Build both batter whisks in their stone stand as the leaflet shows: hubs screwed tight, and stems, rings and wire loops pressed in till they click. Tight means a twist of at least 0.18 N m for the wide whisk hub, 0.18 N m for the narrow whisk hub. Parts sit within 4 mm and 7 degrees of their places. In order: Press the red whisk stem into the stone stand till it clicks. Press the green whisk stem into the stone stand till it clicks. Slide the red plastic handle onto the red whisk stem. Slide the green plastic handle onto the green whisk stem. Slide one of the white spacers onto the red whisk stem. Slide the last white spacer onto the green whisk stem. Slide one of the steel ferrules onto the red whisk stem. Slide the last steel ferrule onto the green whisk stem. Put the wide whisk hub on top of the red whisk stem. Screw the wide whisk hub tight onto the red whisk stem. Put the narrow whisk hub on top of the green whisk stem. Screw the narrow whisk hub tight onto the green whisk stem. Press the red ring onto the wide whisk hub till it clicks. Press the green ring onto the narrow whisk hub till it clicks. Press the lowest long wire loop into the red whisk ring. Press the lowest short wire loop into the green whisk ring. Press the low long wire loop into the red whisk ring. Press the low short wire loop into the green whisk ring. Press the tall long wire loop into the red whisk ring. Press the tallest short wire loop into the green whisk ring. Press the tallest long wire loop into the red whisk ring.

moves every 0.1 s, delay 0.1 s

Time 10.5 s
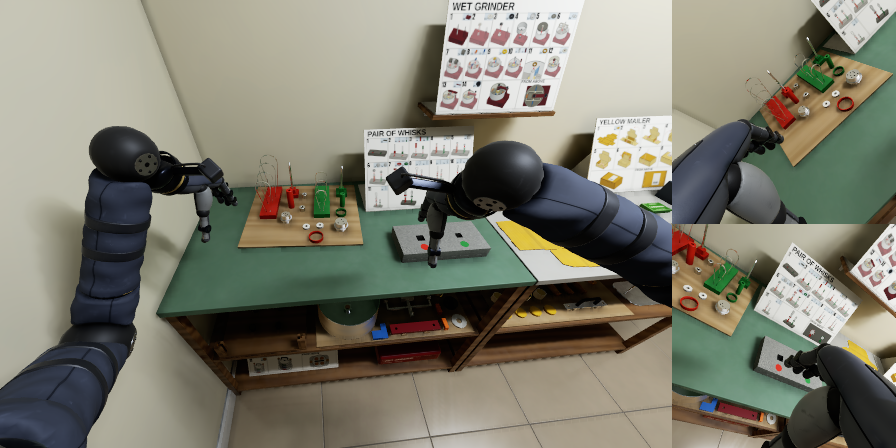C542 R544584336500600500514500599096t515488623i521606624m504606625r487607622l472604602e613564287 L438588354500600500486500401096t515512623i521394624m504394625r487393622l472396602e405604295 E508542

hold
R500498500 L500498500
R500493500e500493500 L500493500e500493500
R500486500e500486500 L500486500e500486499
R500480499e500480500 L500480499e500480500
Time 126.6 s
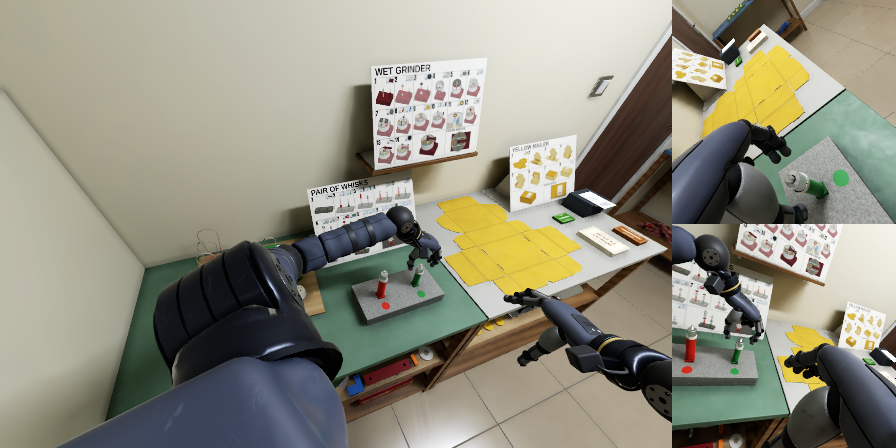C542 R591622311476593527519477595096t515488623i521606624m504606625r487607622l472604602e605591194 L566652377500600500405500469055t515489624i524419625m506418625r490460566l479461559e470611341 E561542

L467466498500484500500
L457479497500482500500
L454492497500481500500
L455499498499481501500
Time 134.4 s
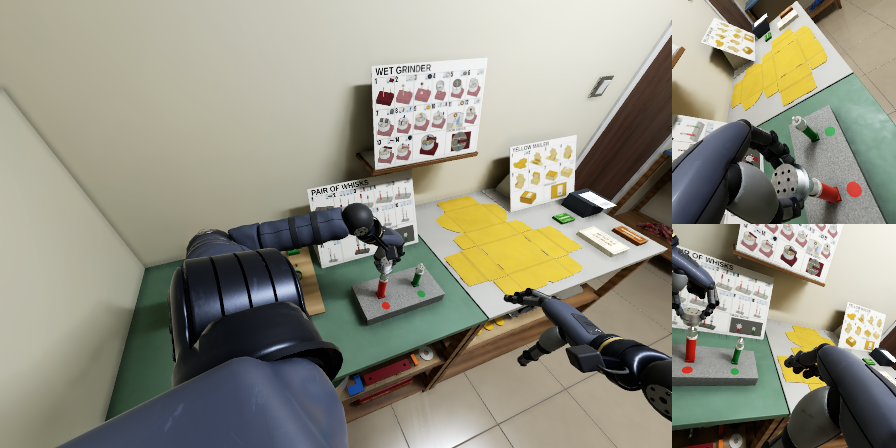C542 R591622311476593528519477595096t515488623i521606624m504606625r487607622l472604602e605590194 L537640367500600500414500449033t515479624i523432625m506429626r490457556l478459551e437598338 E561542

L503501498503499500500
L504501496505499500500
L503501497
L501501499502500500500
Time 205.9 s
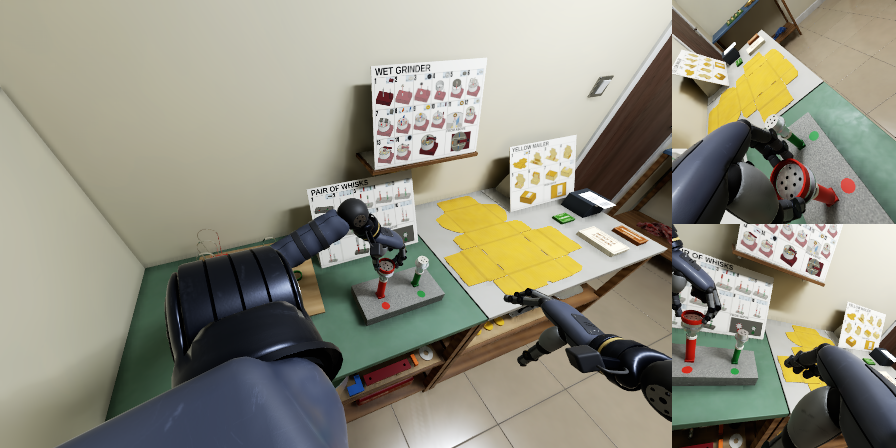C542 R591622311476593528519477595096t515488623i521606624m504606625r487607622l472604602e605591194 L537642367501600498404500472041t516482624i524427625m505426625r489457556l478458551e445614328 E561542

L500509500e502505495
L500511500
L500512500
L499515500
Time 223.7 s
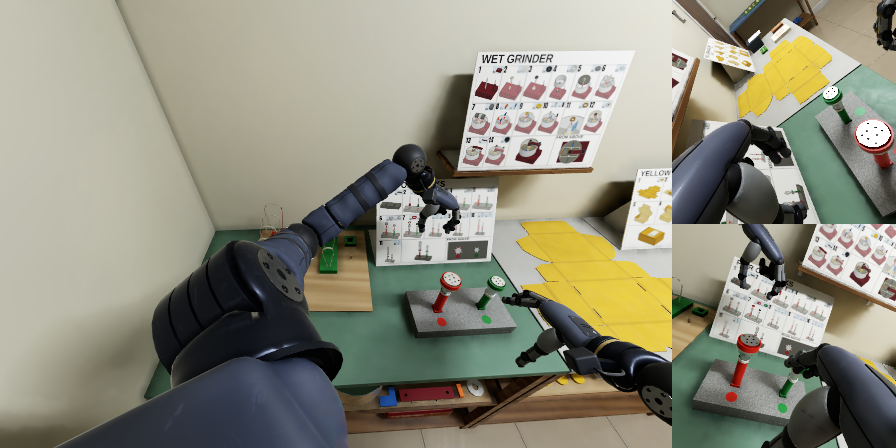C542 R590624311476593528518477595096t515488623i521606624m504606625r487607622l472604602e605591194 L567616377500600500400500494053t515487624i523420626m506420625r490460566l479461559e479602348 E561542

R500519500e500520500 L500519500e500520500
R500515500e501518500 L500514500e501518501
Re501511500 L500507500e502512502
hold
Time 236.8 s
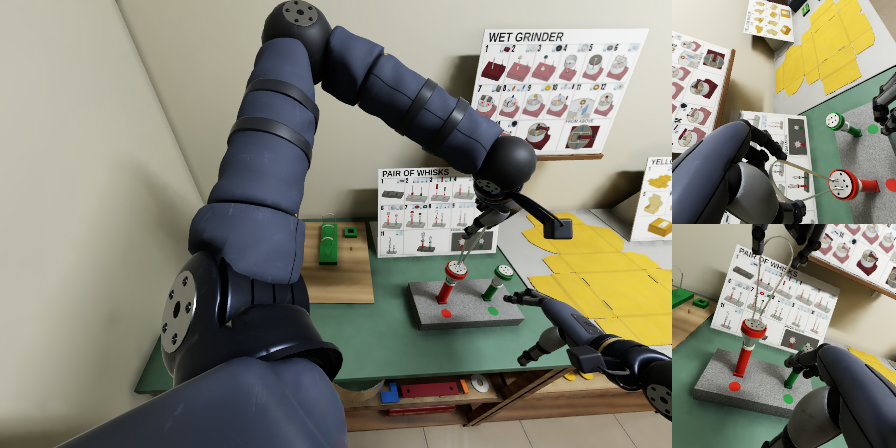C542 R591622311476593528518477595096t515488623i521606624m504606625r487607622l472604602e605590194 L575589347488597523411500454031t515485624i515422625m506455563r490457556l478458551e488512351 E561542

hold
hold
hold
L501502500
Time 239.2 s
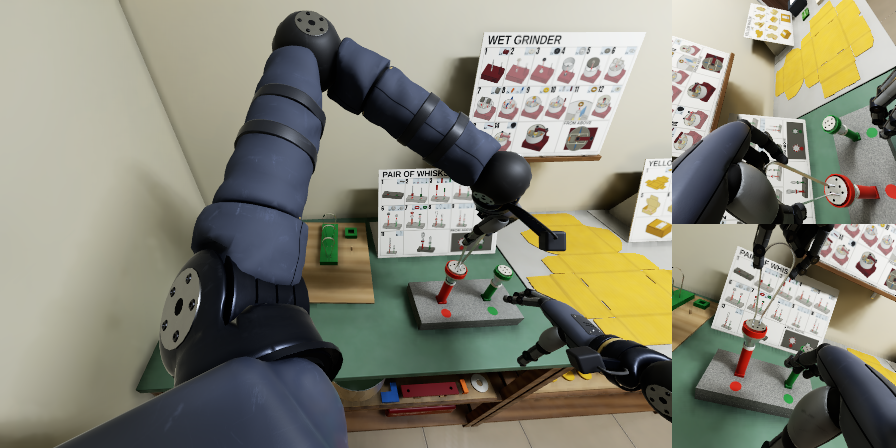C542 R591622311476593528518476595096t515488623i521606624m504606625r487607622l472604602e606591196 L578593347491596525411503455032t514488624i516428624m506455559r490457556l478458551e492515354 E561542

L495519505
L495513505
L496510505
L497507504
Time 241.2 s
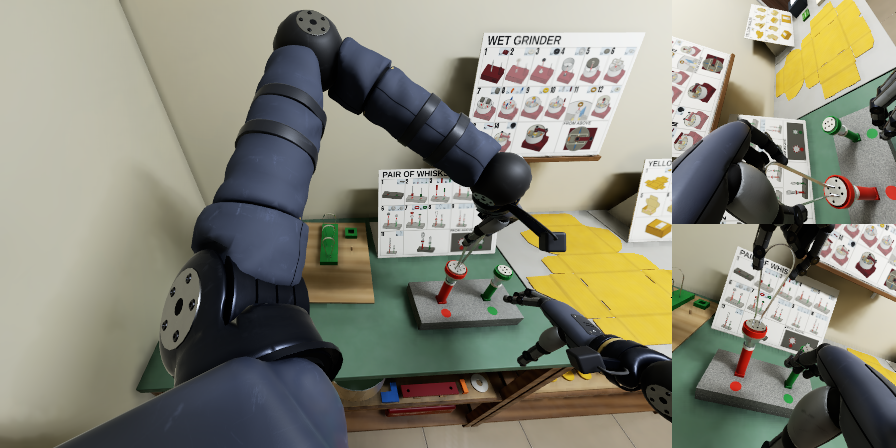C541 R591622311476593528518476595096t515488623i521606624m504606625r487607622l472604602e606591196 L578593347491596525411503455033t514489625i515428625m506455558r490457556l478458551e492514354 E561542

L494520507
L494513506
L496509505
L497507504
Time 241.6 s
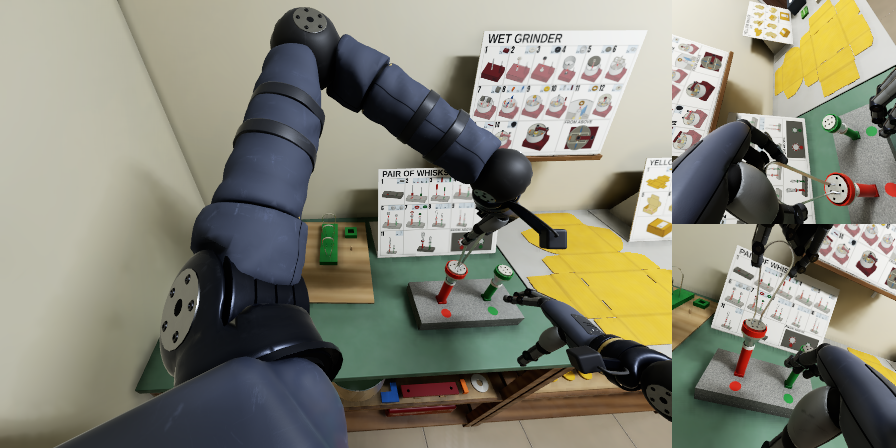C542 R591622311476593528518476595096t515488623i521606624m504606625r487607622l472604602e605591195 L577593347489597524411501455032t515488625i515427625m506455559r490457556l478458551e491514353 E561542

hold
L498507501
hold
hold
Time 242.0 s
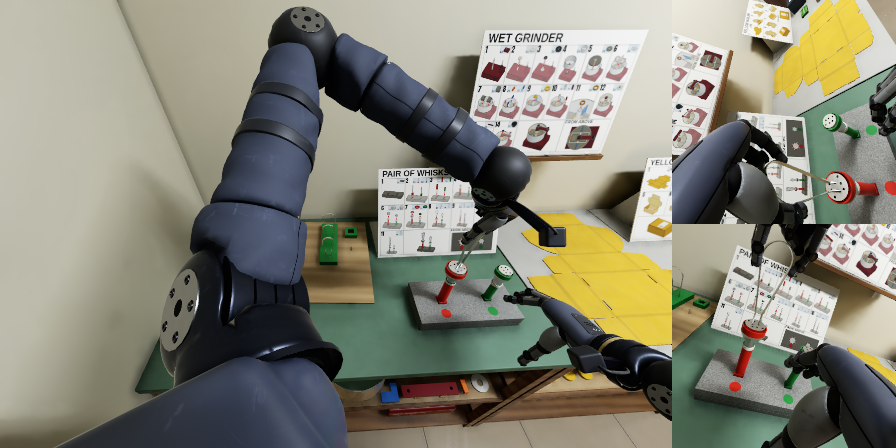C542 R591622311476593528518476595096t515488623i521606624m504606625r487607622l472604602e605591195 L576593347489597523411501455032t516487625i515426625m506454560r490457556l478458551e490514353 E561542

L498503502
L498499502
L499502501
L500505500
L500509499
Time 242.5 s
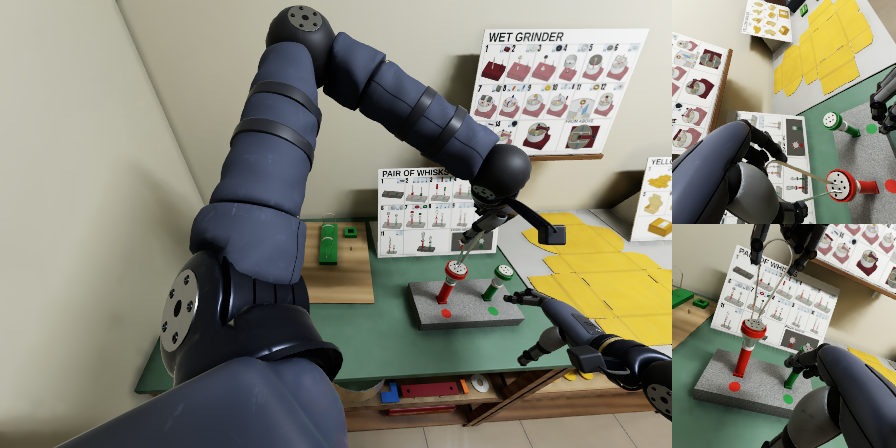C542 R591622311476593528518477595096t515488623i521606624m504606625r487607622l472604602e605590194 L575592347489597523411500455032t516486625i515425625m506454561r490457556l478458551e489513352 E561542

L500512500t499488498i501510498
L499518502
L498524503t500486498i501508499
L497528503
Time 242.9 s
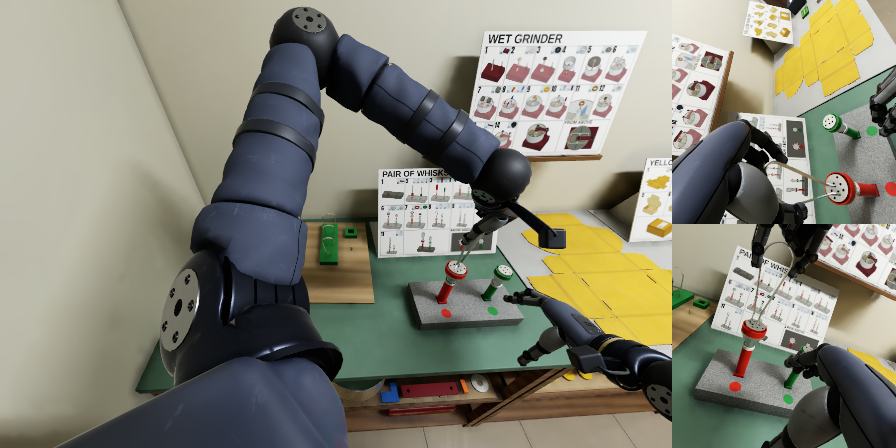C542 R591622311476593528518476595096t515488623i521606624m504606625r487607622l472604602e606591195 L577593347490596524411502455033t515488625i515427625m506454560r490457556l478458551e491514353 E561542

L496530504
L496530505
L496529507
L495521508
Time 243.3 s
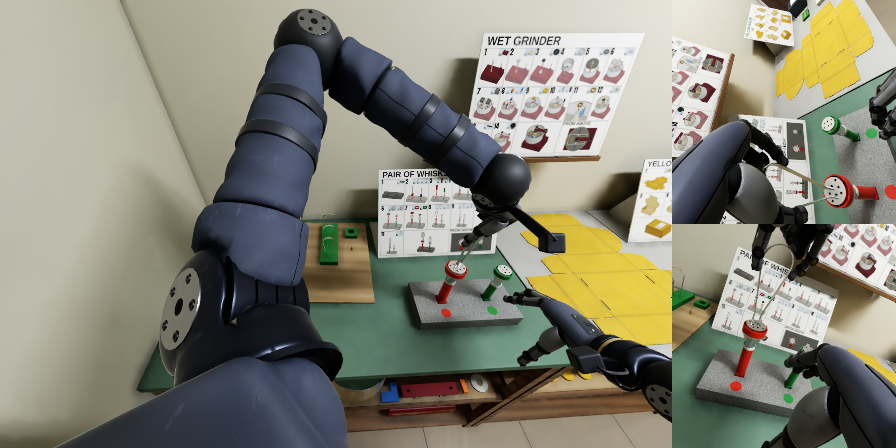C541 R591622311476593528518476595096t515488623i521606624m504606625r487607622l472604602e606591197 L578594347491596525411503455033t514491624i515430625m506455558r490457556l478458551e493514354 E561542

L495512508
L496509507
L497507504
L497507501
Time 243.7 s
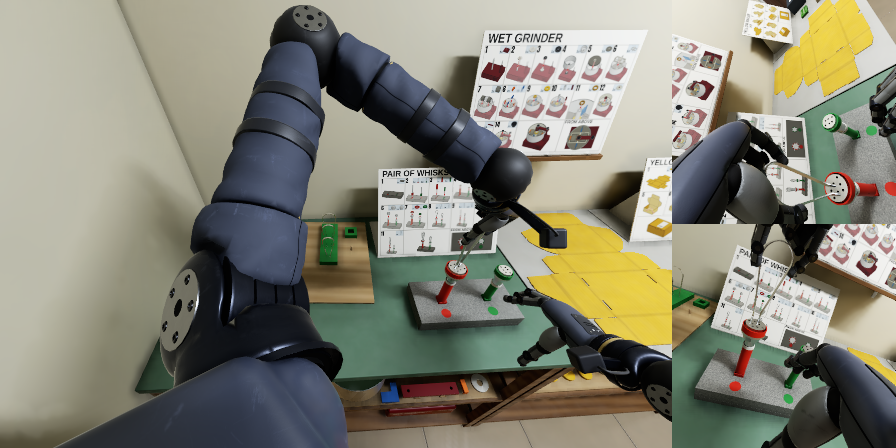C542 R591622311476593528518476595096t515488623i521606624m504606625r487607622l472604602e605591195 L576593347489597524411501455033t515489624i516428625m506455559r490457556l478458551e491513352 E561542

L498507501
hold
hold
L500502501t500487499i500506499e499503502
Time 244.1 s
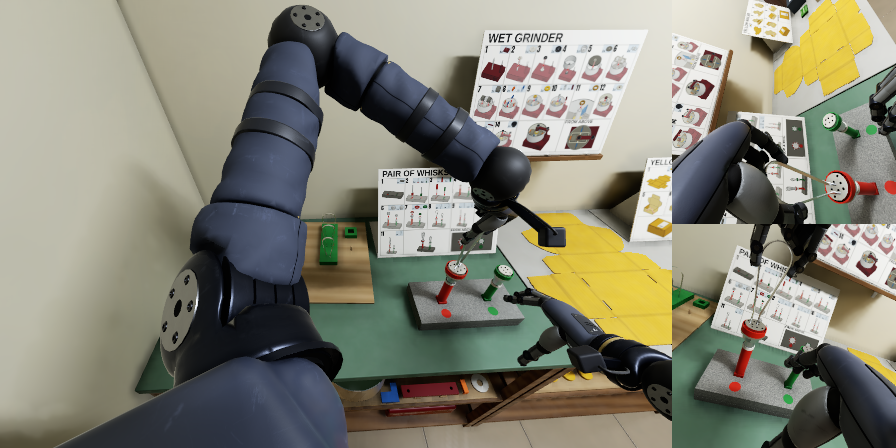C542 R591622311476593528518476595096t515488623i521606624m504606625r487607622l472604602e605591195 L576593347489597524411501455032t515488624i516427625m506454560r490457556l478458551e490513353 E561542

L500497500
L500495501499500499500t500488499
L499494502499501498500t500489499
L499496503499501497500t499490499i501507499
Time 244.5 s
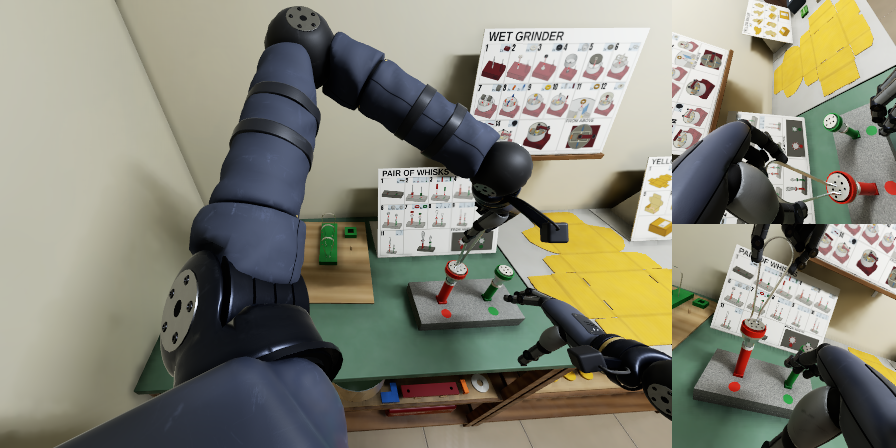C542 R590622311476593527518477595096t515488623i521606624m504606625r487607622l472604602e605590194 L576591347490597522411501455032t516487625i515425625m506454562r490457556l478458551e488513352 E561542

L499498504498501497500
hold
Lt499489499i500508499
Li500509498
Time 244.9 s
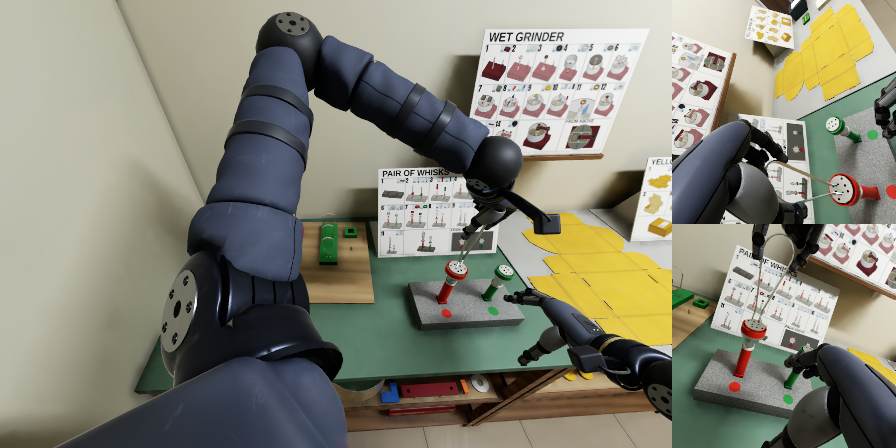C542 R591622311476593528518477595096t515488623i521606624m504606625r487607622l472604602e605590194 L576590348493598521410502456032t516487625i516425625m506454562r490457556l478458551e485515353 E561542

hold
Li500507499
L500502501i501508499
L501504502t499488498i501509498
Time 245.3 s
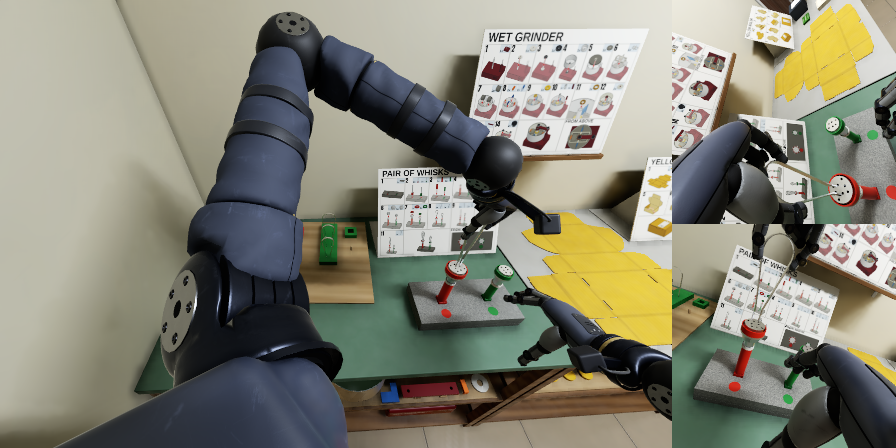C542 R591622311476593528518476595096t515488623i521606624m504606625r487607622l472604602e605590195 L576590348493598521410503456032t515487625i515425625m506454562r490457556l478458551e485515354 E561542

L501504501500499500500
L501504500
L500504499
L500503500
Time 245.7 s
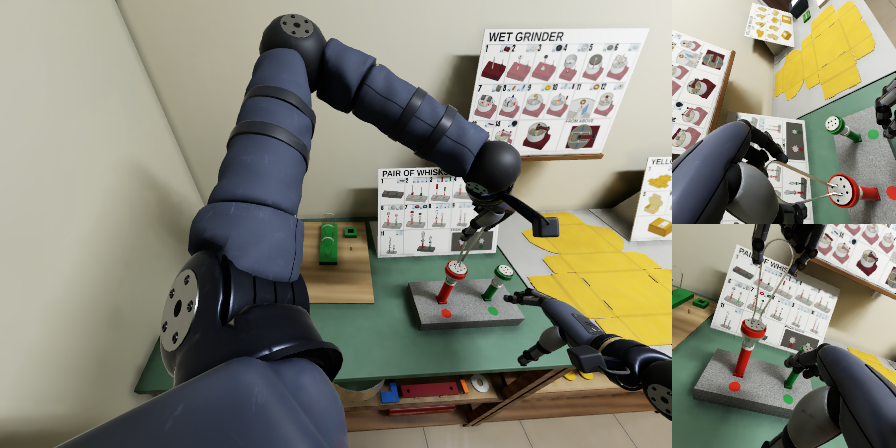C542 R591622311476593528518477595096t515488623i521606624m504606625r487607622l472604602e605590194 L576592349492598521411503455032t515487624i516426625m506454562r490457556l478458551e486515354 E561542

L499505500
L500506500t500487499
hold
hold
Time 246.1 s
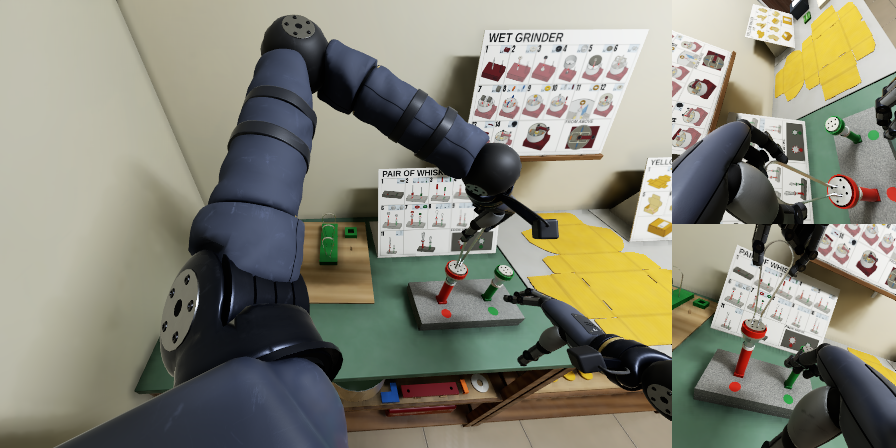C542 R591622311476593528518476595096t515488623i521606624m504606625r487607622l472604602e605590195 L577592349493598521410503456032t515488624i516426625m506454561r490457556l478458551e487516354 E561542

L499506501
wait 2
L499503501
L499500501
L500498501
L501498500
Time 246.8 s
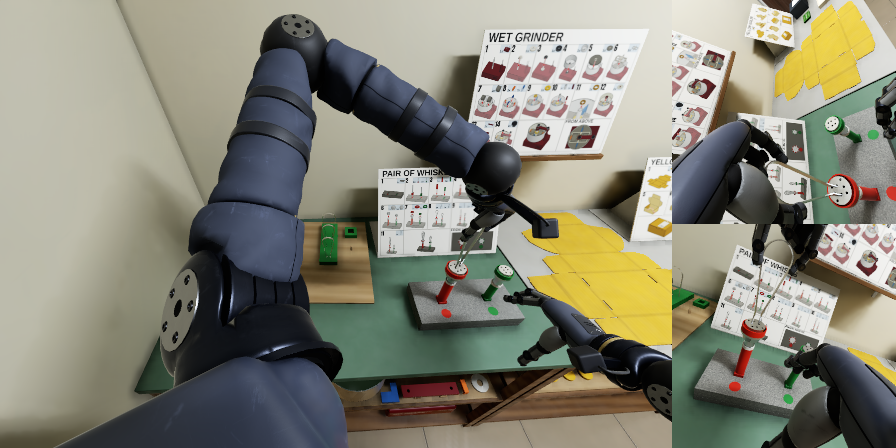C542 R591622311476593528518476595096t515488623i521606624m504606625r487607622l472604602e605590195 L576592349493598521410503455032t515487624i516426625m506454561r490457556l478458551e487515354 E561542

L501498500
hold
hold
hold
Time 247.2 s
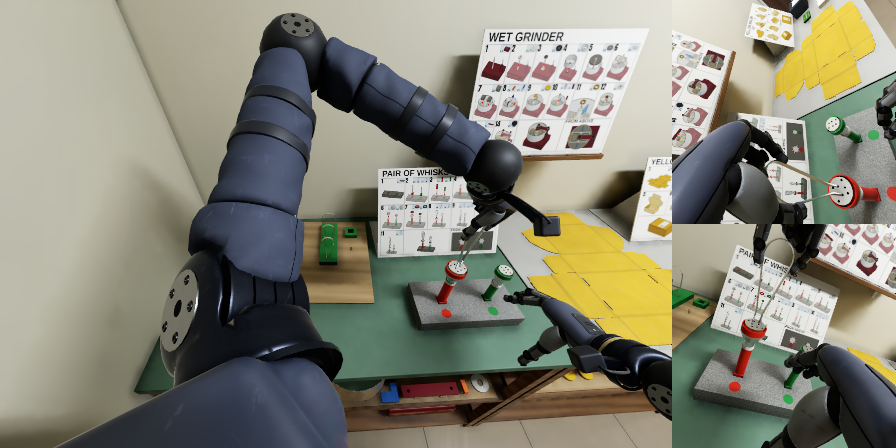C542 R591622311476593528518476595096t515488623i521606624m504606625r487607622l472604602e605590195 L576592349492598521410502455032t515487625i516426625m506454562r490457556l478458551e487515354 E561542

L500500500500501500500
hold
L499501499
hold
L500502500
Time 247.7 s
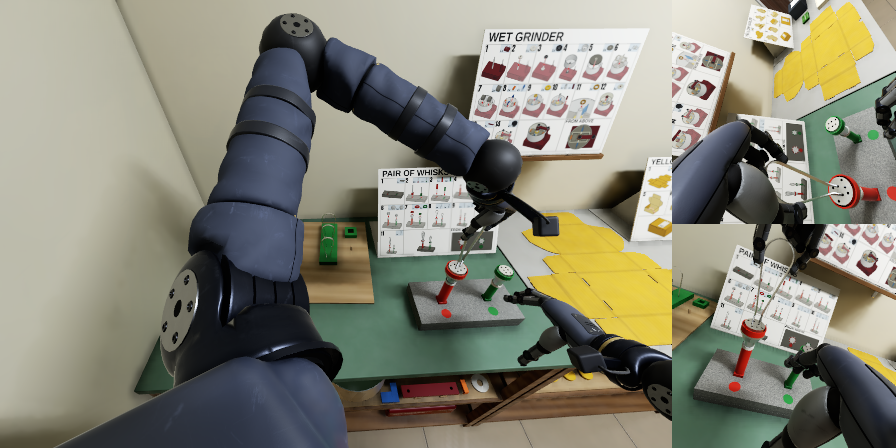C542 R591622311476593528518476595096t515488623i521606624m504606625r487607622l472604602e605590194 L576592349493598521410502456032t515487625i516426625m506454562r490457556l478458551e486515354 E561542

L500503500
L500504500
L500504500
hold
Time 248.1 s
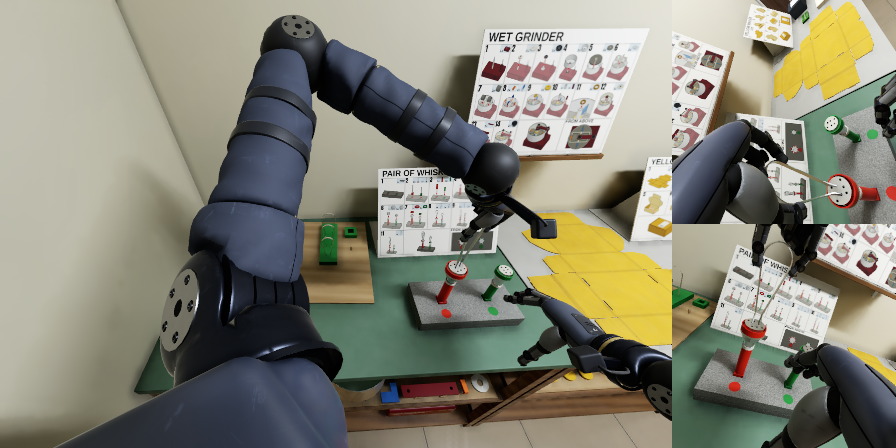C542 R591622311476593528518477595096t515488623i521606624m504606625r487607622l472604602e605590194 L576593349493598521410502456032t515487625i516426625m506454562r490457556l478458551e487516354 E561542

hold
hold
L500504499
L500508499
